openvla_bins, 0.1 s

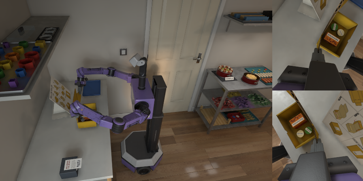R -552 23 1667, -14 98 17, -98 -16 14, 2. L -494 213 1416, -29 46 84, 84 -29 45, 2. Base. Camera 2019, 4 -80 -60

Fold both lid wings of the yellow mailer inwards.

134 131 125 127 156 149 0 132 125 132 129 100 107 1 128 128 128
